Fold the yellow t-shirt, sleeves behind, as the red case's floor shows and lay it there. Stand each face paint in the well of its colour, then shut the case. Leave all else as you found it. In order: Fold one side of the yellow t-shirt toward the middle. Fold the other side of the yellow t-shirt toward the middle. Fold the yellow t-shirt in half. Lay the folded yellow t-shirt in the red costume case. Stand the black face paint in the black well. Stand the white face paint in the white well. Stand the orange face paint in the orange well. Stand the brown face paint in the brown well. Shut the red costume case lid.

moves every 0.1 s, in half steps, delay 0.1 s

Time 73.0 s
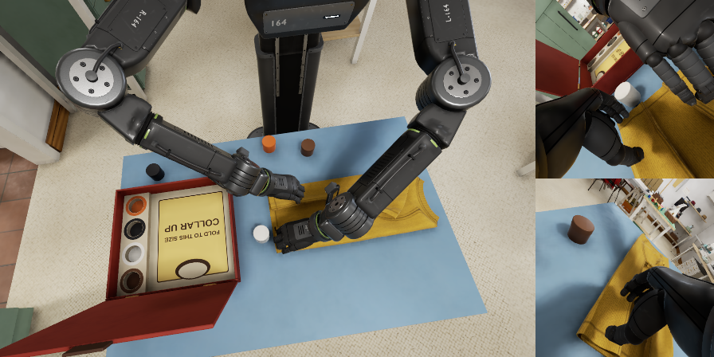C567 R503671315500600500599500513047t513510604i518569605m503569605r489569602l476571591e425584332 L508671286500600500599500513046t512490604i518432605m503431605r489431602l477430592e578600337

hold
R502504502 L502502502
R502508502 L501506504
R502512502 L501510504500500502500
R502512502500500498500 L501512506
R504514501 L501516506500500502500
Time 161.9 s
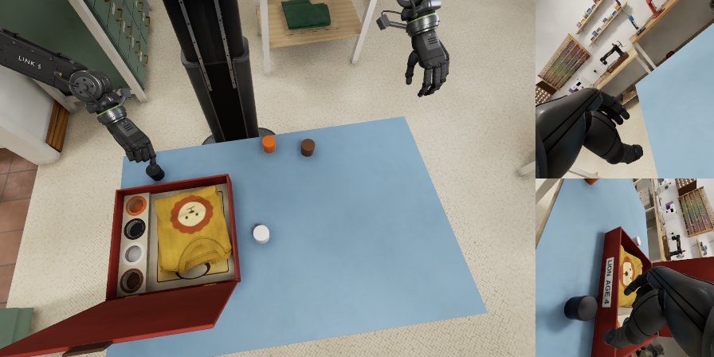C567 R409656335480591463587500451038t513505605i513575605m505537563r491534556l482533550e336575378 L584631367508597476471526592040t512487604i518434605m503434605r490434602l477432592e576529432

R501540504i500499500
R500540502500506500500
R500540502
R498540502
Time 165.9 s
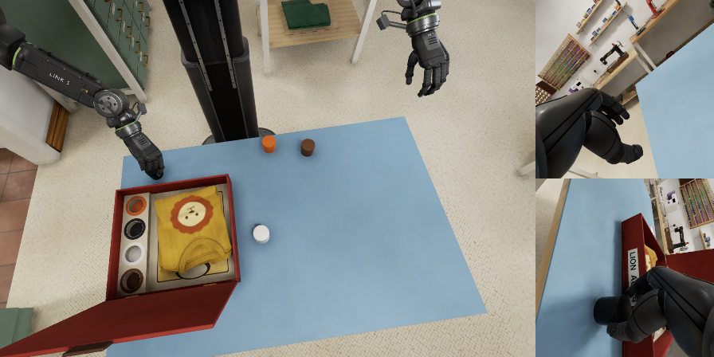C567 R410672335478591464584500446023t513514604i512562605m505538552r492534548l482534544e343585381 L584631367508597476471526592040t512487604i518434605m503434605r490434602l477432592e576529432

R498454500500504500500
R498452500
R500452500
R500454500500502500500
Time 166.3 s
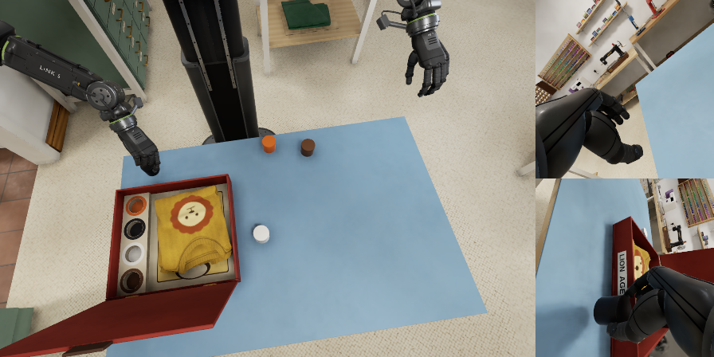C567 R409665335477591465583500445023t513514604i512562605m505538552r492535547l482535543e340582381 L584631367508597476471526592040t512487604i518434605m503434605r490434602l477432592e576529432

R498460500
R498466502500502500500
hold
R500490502
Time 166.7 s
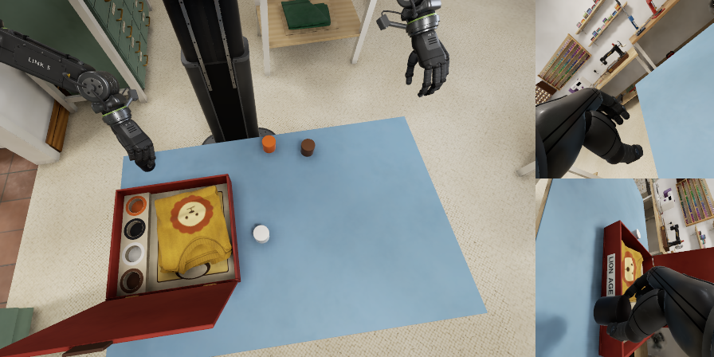C567 R409657335476591465583500444023t513514604i512562605m505538552r492535547l482535543e338578380 L584631367508597476471526592040t512487604i518434605m503434605r490434602l477432592e576529432

Re500498492
hold
hold
hold
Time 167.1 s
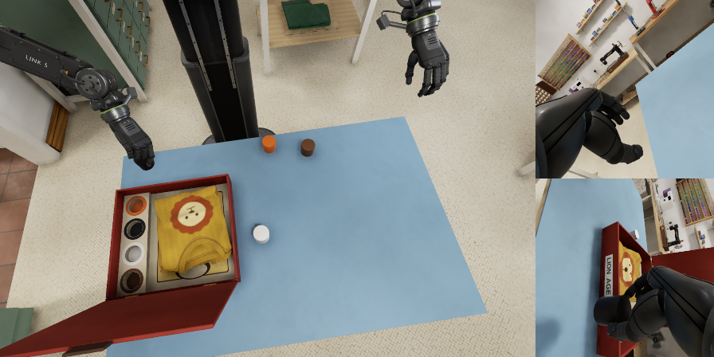C567 R410656335476591465583500444023t513514604i512562605m505538552r492535547l482535543e337578379 L584631367508597476471526592040t512487604i518434605m503434605r490434602l477432592e576529432

R499498487500502500500
R497496475500504500500
R496492462500506500500
R493492456500506500500
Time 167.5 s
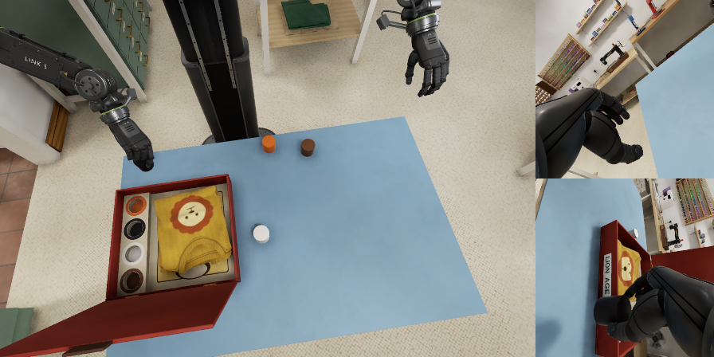C567 R409656334476591465582500443023t513514604i512562605m505538552r492535547l482535543e338578378 L584631367508597476471526592040t512487604i518434605m503434605r490434602l477432592e576529432

R492494449500506500500
R491494443500508500500
R490496439500508500500
R491496435498510500500
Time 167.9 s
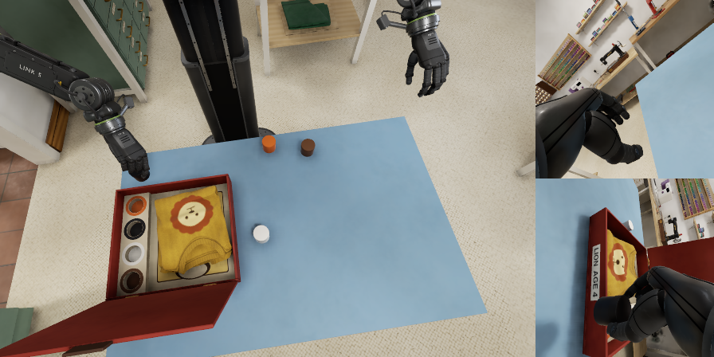C567 R408655325475591467580500440023t513514604i512562605m505538552r492535547l482535543e338578375 L584631367508597476471526592040t512487604i518434605m503434605r490434602l477432592e576529432

R490498431498510500500
R488498428500510500500
R487500426500510500500
R485502423500512500500
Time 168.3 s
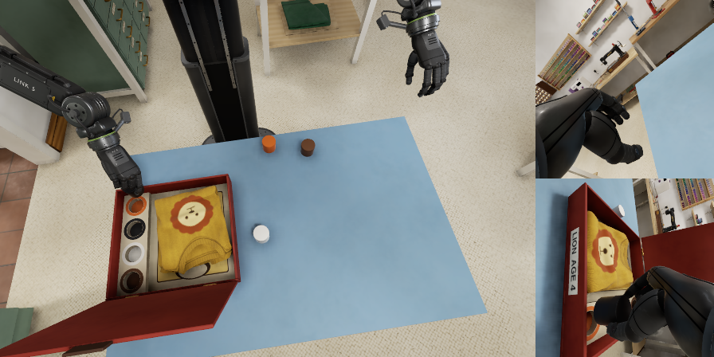C567 R406655313473591468576500435023t513514604i512562605m505538552r492535547l482535543e340579371 L584631367508597476471526592040t512487604i518434605m503434605r490434602l477432592e576529432

R485506425500512500500
R488510430500512500500
R491514445498510500500e522510472
R494518458498510500500e521512478 Le497504505
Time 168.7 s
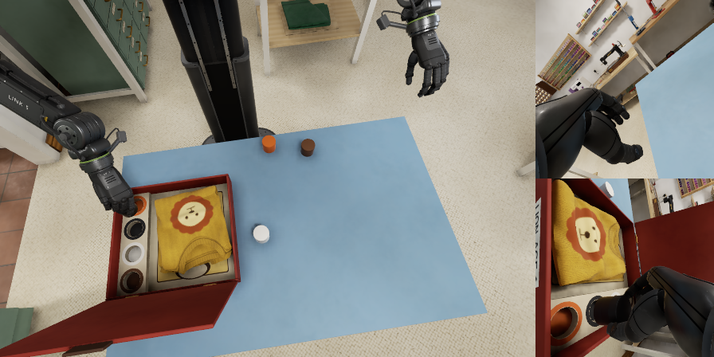C567 R404656300470591470572501430023t513514604i512562605m505538552r492535547l482535543e344581365 L584631367508597476471526592040t512487604i518434605m503434605r490434602l477432592e576529432

R494528472e521516486
R496538481500504500500
R497542487500502500500
R499540494500502500500
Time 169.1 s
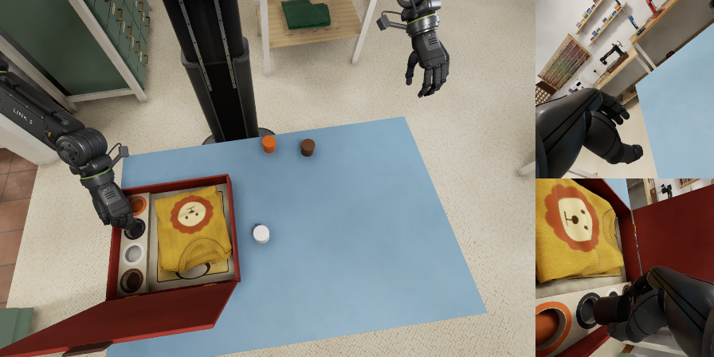C567 R403660294469591471568500427023t513514604i512562605m505538552r492535547l482535543e347583362 L584631367508597476471526592040t512487604i518434605m503434605r490434602l477432592e576529432

R498528498
hold
hold
hold
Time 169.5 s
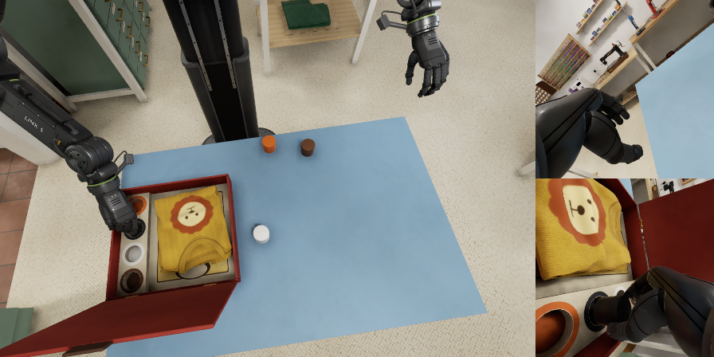C567 R403666293469591472568500426023t513514604i512562605m505538552r492535547l482535543e350587362 L584631367508597476471526592040t512487604i518434605m503434605r490434602l477432592e576529433

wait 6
R498502502
R500504502
R500508502
R500510502
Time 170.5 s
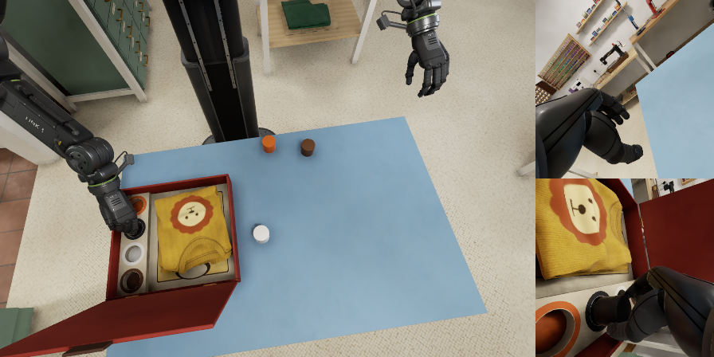C567 R403667293469591472568500426023t513514604i512562605m505538552r492535547l482535543e351587362 L584631367508597476471526592040t512487604i518434605m503434605r490434602l477432592e576529432

R498512502
R498512502
R498512502
R500514502
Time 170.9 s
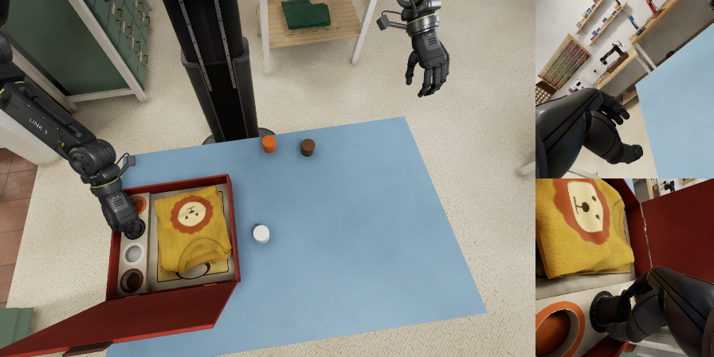C567 R403669293469591472568500426023t513514604i512562605m505538552r492535547l482535543e352588363 L584631367508597476471526592040t512487604i518434605m503434605r490434602l477432592e576529433

R498514502
R500512502
R500510502
R500510502
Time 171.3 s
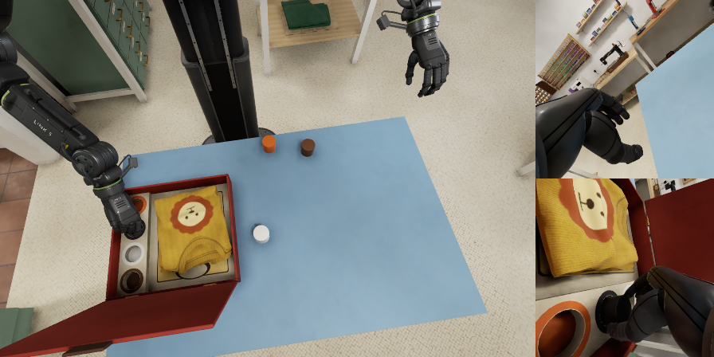C567 R403671293469591472568500426023t513514604i512562605m505538552r492535547l482535543e353589363 L584631367508597476471526592040t512487604i518434605m503434605r490434602l477432592e576529433

R498508502
R498506502
R500498502
hold
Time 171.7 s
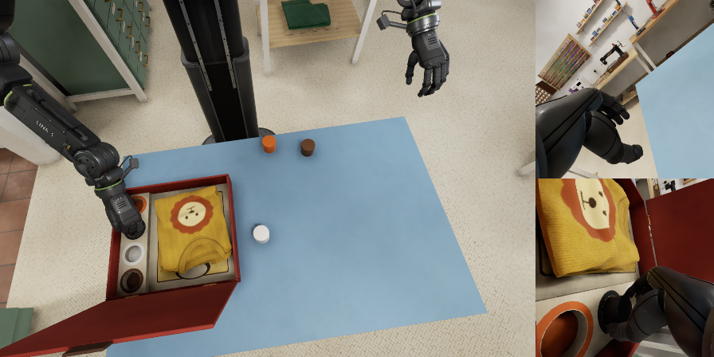C567 R403672293469591471568500426023t512514604i512562605m505538552r492535547l482535543e354590363 L584631367508597476471526592040t512487604i518434605m503434605r490434602l477432592e576529432

hold
hold
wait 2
Rt500508499i501492498
Rt500501500i500499500
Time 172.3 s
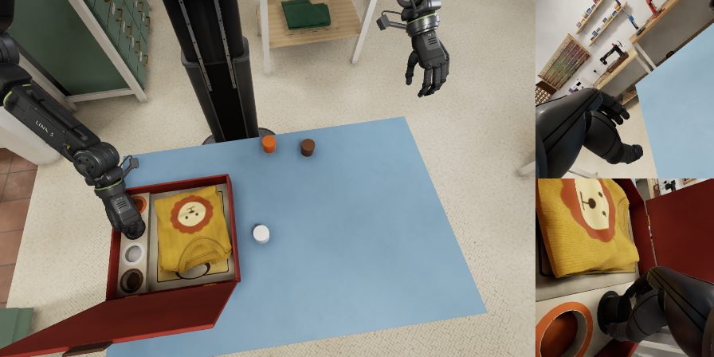C567 R403672293469591472568500426023t512514604i512562605m505538552r492535547l482535543e353590363 L584631367508597476471526592040t512487604i518434605m503434605r490434602l477432592e576529433

Rt500499500i500501500
Rt500498500i500501500
Rt500498500i500502500
Rt500498500i500502500
Rt500497500i500505500m500499503r500499502l500500501
Rt500499500m500499506r500499505l501498505
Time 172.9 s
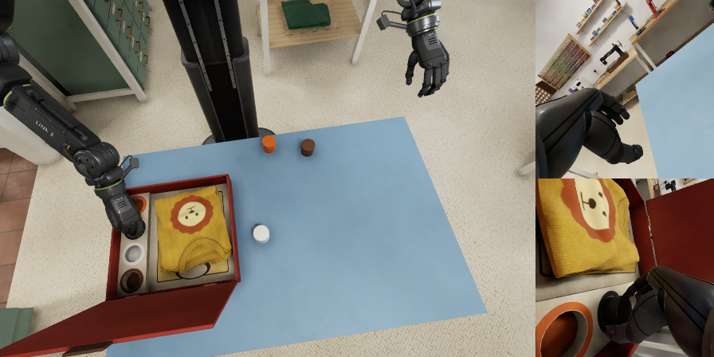C567 R403672293469591472568500426028t512511604i512565605m505538553r492535547l482535543e353590363 L584631367508597476471526592040t512487604i518434605m503434605r490434602l477432592e576529433

Rm500498506r500499505l500499504
Rt501500500m500500505l501498503
Rm500500504r500500502l501499502
Rm500501503r500500502l501499502
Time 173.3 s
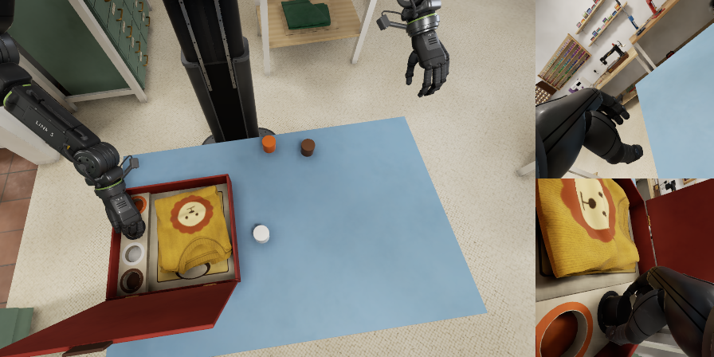C567 R403672293469591472568500426030t512510604i512569605m505536559r492534552l482533547e353590363 L584631367508597476471526592040t512487604i518434605m503434605r490434602l477432592e576529433

hold
Rm500500501r500500502l500500501
Rm500500501l500500501
Rl500500501
Rr500500501
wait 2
R496482501
R493462503
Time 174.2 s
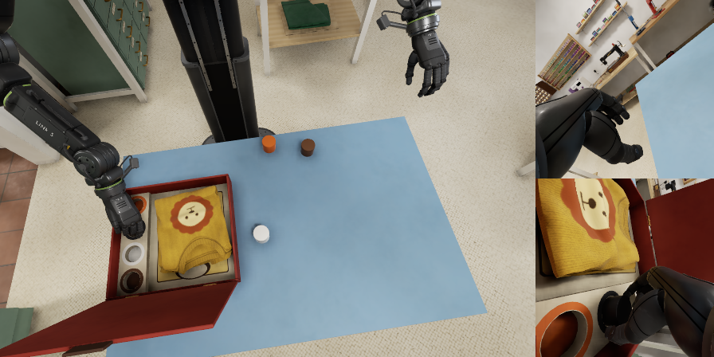C567 R403672293469591472568500426031t513510604i512569605m505537562r492534555l482532550e353590363 L584631367508597476471526592040t512487604i518434605m503434605r490434602l477432592e576529433

R493448503
R498444502
R512442500498498500500
R529440500498496500500
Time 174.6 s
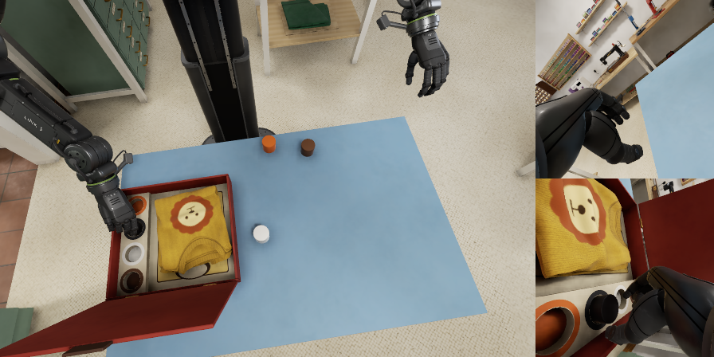C567 R403665293469591472568500426031t513510604i512569605m505537562r492534555l482532550e350586363 L584631367508597476471526592040t512487604i518434605m503434605r490434602l477432592e576529432

R553446499500494500500
R568456496500494500500
R580472496500494500500
R585484495500494500500
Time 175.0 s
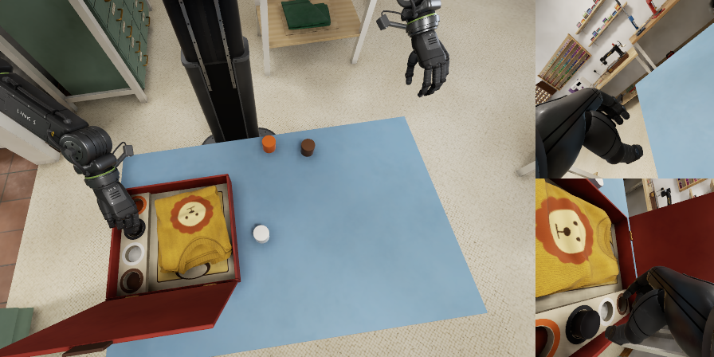C567 R410655293470591470570500428031t513510604i512569605m505537562r492534555l482532550e350585360 L584631367508597476471526592040t512487604i518434605m503434605r490434602l477432592e576529432

R591492496500494500500e556528469
R595494497500494500500e562530466
R601496496500494500500e568530467
R605496495500494498500e576532469
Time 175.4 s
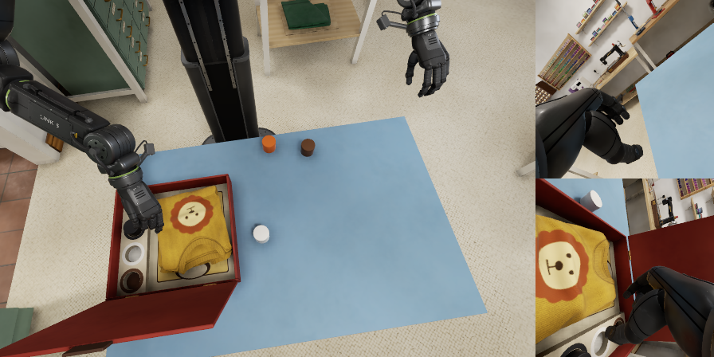C567 R426653292470590469572500431031t513510604i512569605m505537562r492534555l482532550e359589355 L584631367508597476471526592040t512487604i518434605m503434605r490434602l477432592e576529432

R607496496500494498500e581528472
R607496496500494500500e585526473
R607496498500494500500e587522473
R607498498498492500500e589518476
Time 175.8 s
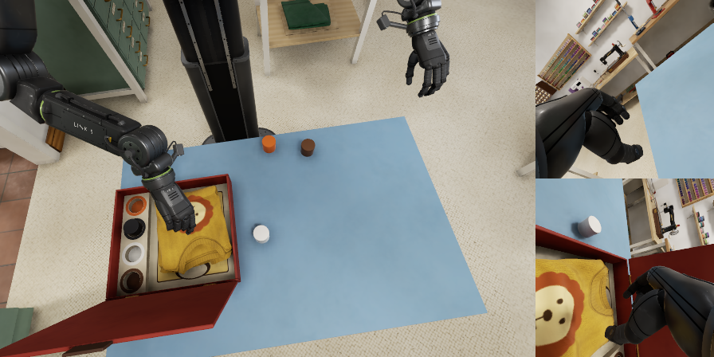C567 R444653290472591469575500433031t513510604i512569605m505537562r492534555l482532550e372594350 L584631367508597476471526592040t512487604i518434605m503434605r490434602l477432592e576529432

R603496497
R597498496498494498500
R591498496500494498500
R584502497
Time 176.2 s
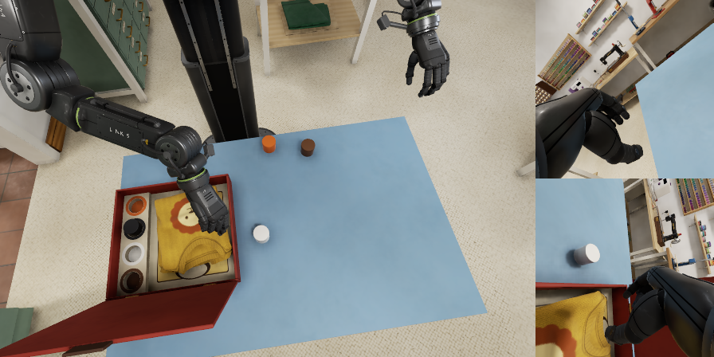C567 R462652289473590467577500436031t513510604i512569605m505537562r492534555l482532550e387597346 L584632367508597476471526592040t512487604i518434605m503434605r490434602l477432592e576529433

R578508498500496500500
R572516499
R564522499500496500500
R557526500
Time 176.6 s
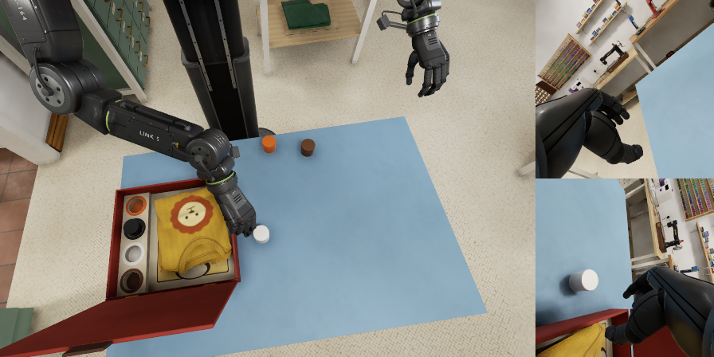C567 R477654288473591467578500438031t513510604i512569605m505537562r492534555l482532550e401598345 L584632367508597476471526592040t512487604i518434605m503434605r490434602l477432592e576529433

R551528500
R543526501
R528516502
R512506500
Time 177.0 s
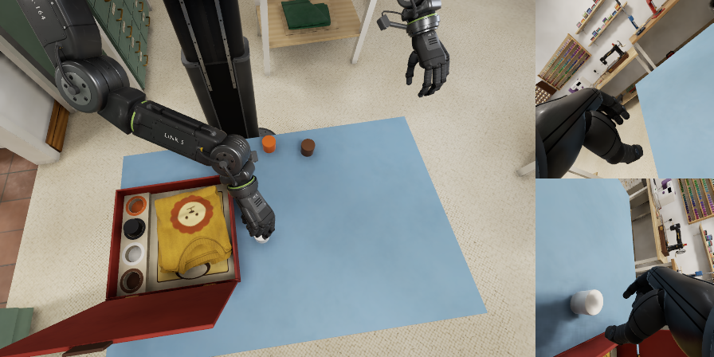C567 R487659288474591467579501439031t513510604i512569605m505537562r492534555l482532550e413597345 L584632367508597476471526592040t512487604i518434605m503434605r490434602l477432592e576529433

hold
hold
hold
hold
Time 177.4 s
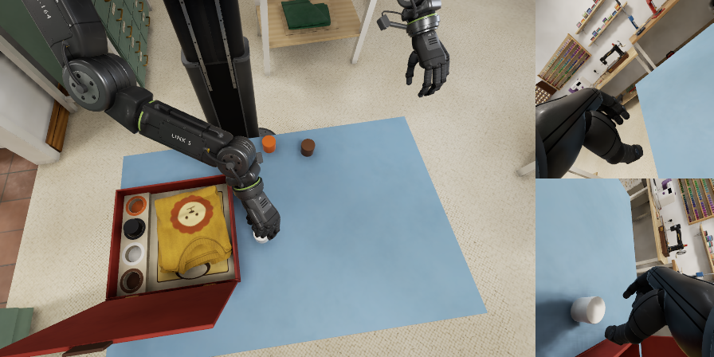C567 R488660288474591467579500439031t513510604i512569605m505537562r492534555l482532550e415597345 L584632367508597476471526592040t512487604i518434605m503434605r490434602l477432592e576529433

hold
R498504502t500496500i501504500e502494492
R498512502e504492491
R498518500t500497500e508490489
R498524502i500501500e511492494
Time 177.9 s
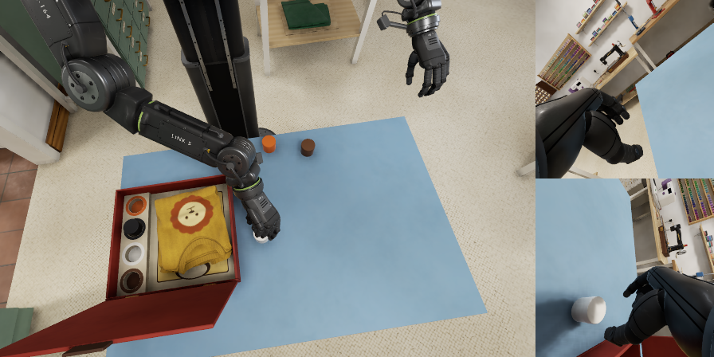C567 R488661288474591467579500439034t513507604i513572605m505537562r492534555l482532550e415596345 L584632367508597476471526592040t512487604i518434605m503434605r490434602l477432592e576529433

R498526502e515494497
R498528502e516494499
R498530502e520494500
R498530502e522494501
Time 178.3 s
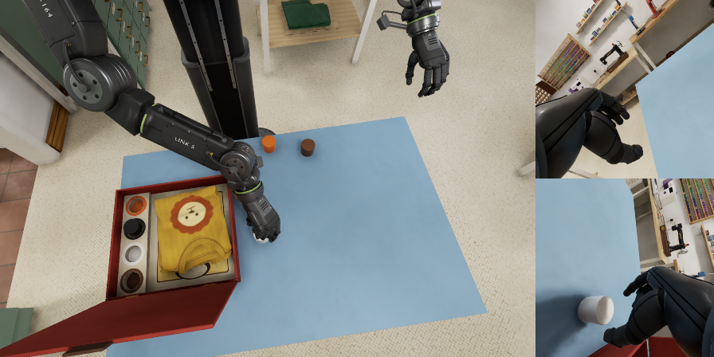C567 R488665288474591467579500439036t513506604i513573605m505537562r492534555l482532550e417595344 L584632367508597476471526592040t512487604i518434605m503434605r490434602l477432592e576529433

R498528502e524496505
R498526502e523498507
R498524502e521498508
R497520504e519498508
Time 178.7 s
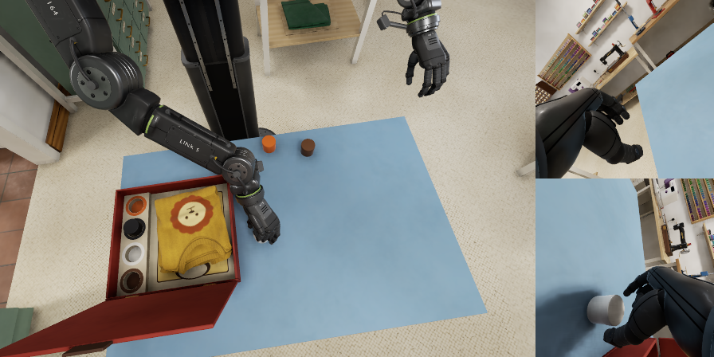C567 R488671288474591467579500439036t513506604i513573605m505537562r492534555l482532550e421594344 L584632367508597476471526592040t512487604i518434605m503434605r490434602l477432592e576529433

hold
R498504502
hold
hold
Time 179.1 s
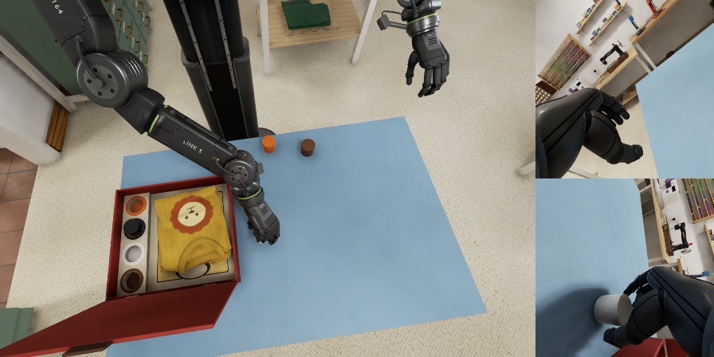C567 R488673288474591467579500439036t513506604i513573605m505537562r492534555l482532550e423594345 L584632367508597476471526592040t512487604i518434605m503434605r490434602l477432592e576529433

hold
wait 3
R496498501
hold
hold
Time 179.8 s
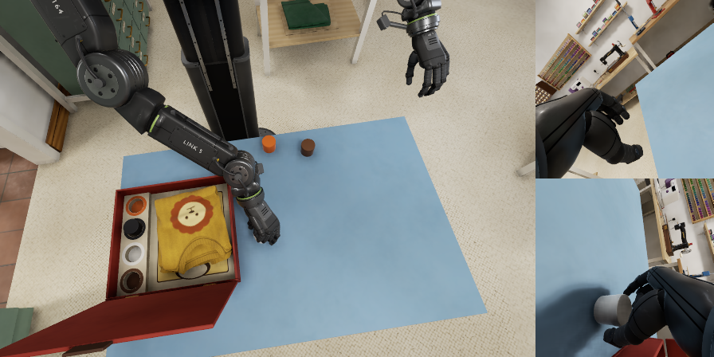C567 R488673288474591467579500439036t513506604i513573605m505537562r492534555l482532550e423594345 L584632367508597476471526592040t512487604i518434605m503434605r490434602l477432592e576529433

hold
Rt500503500i500497500
Rt500505500i500495500
Rt500505500i500495500
Rt500505500i500495500
Rt500504500i500495500
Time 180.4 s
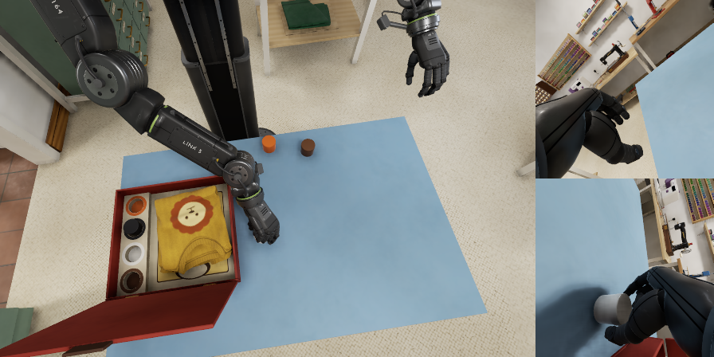C567 R488673288474591467579500439029t513510604i513568605m505537562r492534555l482532550e423594345 L584632367508597476471526592040t512487604i518434605m503434605r490434602l477432592e576529433

Rt500504500i500495500
Rt500504500i500495500
Rt500504500i500499500
Ri500496499
Rt501508499i501491499m500500498r500500498l500501499
Rt500511498i501487498m500500497l501500498
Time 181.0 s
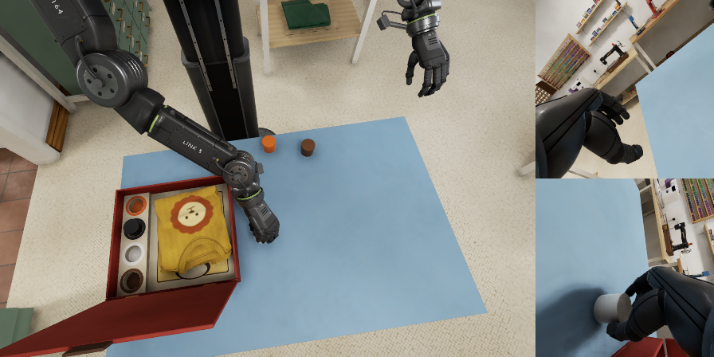C567 R488673288474591467579500439023t513514605i513564605m505537562r492534555l482532550e423594345 L584632367508597476471526592040t512487604i518434605m503434605r490434602l477432592e576529433

Rr500500497
Rt500513497i501486497m500500497l501500498
Rt501514497m500500497r500500498l500500498
Rr500500498l500500498
Ri502486497m500500497r500500498l500500498
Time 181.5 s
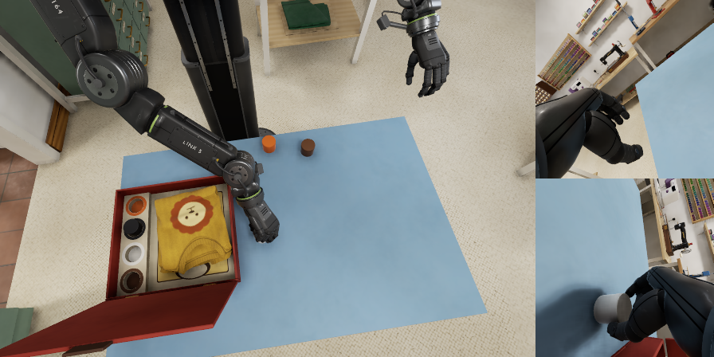C567 R488673288474591467579500439022t512515604i512562605m505537558r492534552l483533547e423594345 L584632367508597476471526592040t512487604i518434605m503434605r490434602l477432592e576529433

Rr500500498
Rm500500498r500500498l500500498
Rm500500498r500500498l500501498
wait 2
R498488502m500501499r499501499l500501499
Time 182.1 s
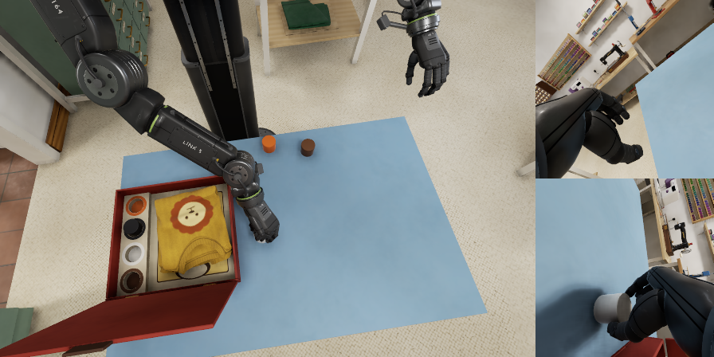C567 R488673288474591467579500439022t513515604i512562605m505537554r492534549l482534543e423594345 L584632367508597476471526592040t512487604i518434605m503434605r490434602l477432592e576529433

R498478502
R498464502
R498458502e472494480
R498452502r500501499l500501500e470492477
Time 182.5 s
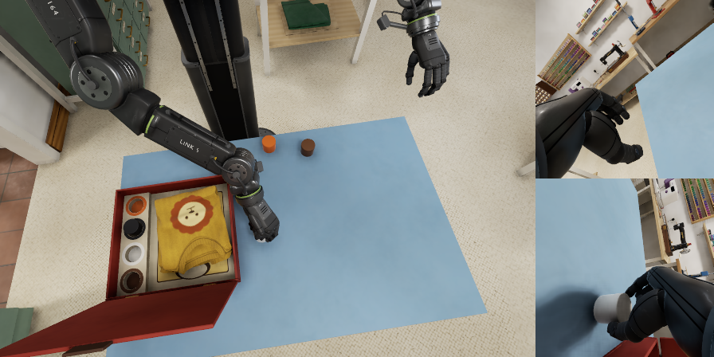C567 R488670288474591467579500439022t513515604i512562605m505538553r491535548l482535543e420594344 L584632367508597476471526592040t512487604i518434605m503434605r490434602l477432592e576529433

R498450502e472490478
R498450502e475490483
R498452502
R498458502
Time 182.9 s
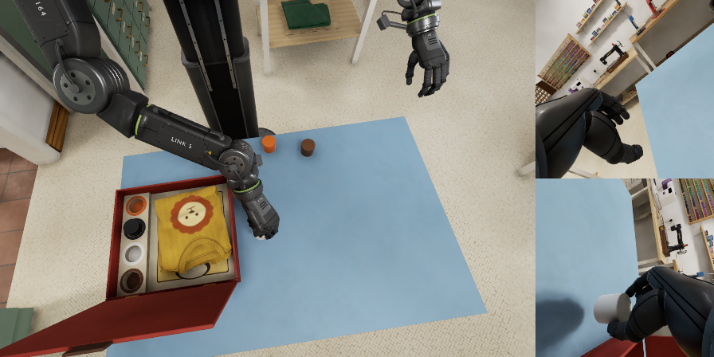C567 R488661288474591467579500439022t513515604i512562605m505538553r491535547l482535543e415593341 L584632367508597476471526592040t512487604i518434605m503434605r490434602l477432592e575529433

R498466502
R500478502
hold
R498496502
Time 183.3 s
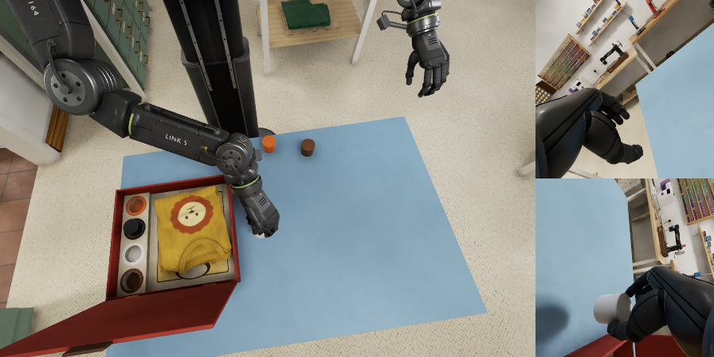C567 R488656288474591467579500439022t513515604i512562605m505538553r491535547l482535543e412592339 L584632367508597476471526592040t512487604i518434605m503434605r490434602l477432592e576529433

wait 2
R480496500
R462494496
R444492495
R432490492
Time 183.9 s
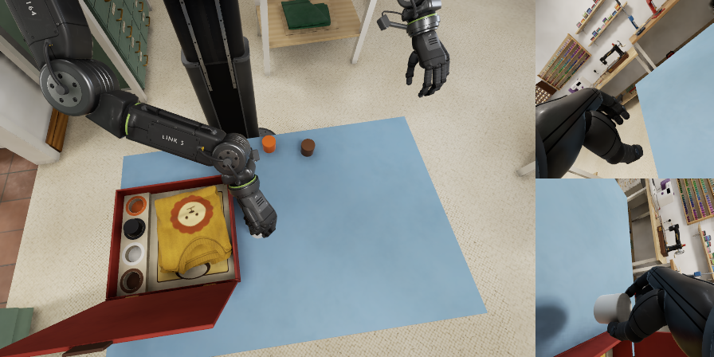C567 R486656287474591467579500439022t513515604i512562605m505538553r491535547l482535543e410592338 L584632367508597476471526592040t512487604i518434605m503434605r490434602l477432592e576529433

R424490490500502500500
R417492489e426492493
R410494490e421490496
R404496488500502500500e418486499
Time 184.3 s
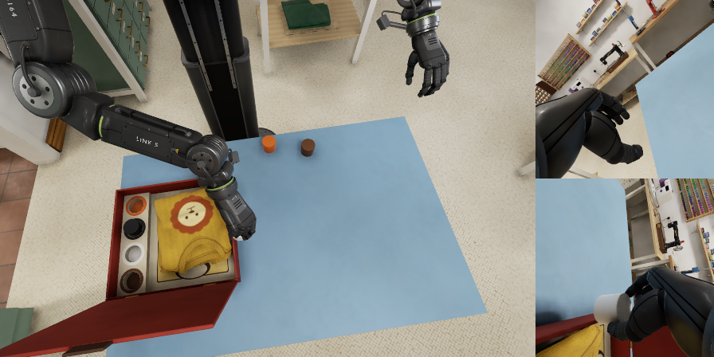C567 R474654286474591467579500439022t513515604i512562605m505538553r491535547l482535543e398592338 L584631367508597476471526592040t512487604i518434605m503434605r490434602l477432592e576529433

R398496489e415486505
R395498486500504500500e415482507
R390498487e414480511
R387500485e416478513
